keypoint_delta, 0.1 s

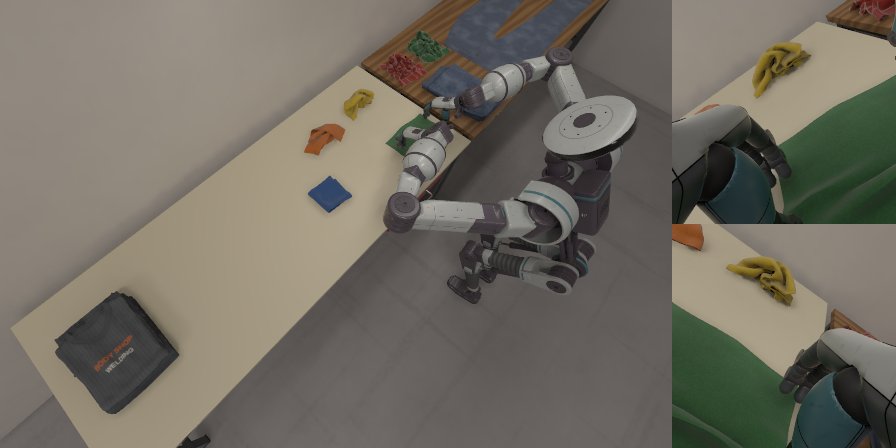R 524 1323 1210, -2 100 3, -73 -4 68, 70, tips 21 13 153, 30 103 155, 6 103 155. L 380 1327 1036, -3 100 2, 74 3 -68, 42, tips 21 -27 153, 30 -89 154, 6 -89 154. Base. Camera 2178, 2 90 43, 100 -2 0

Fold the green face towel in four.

R492499508494500504504500495t500505500i500496500m500496500 L489499510t500501500i500500500m500500500 B500500500
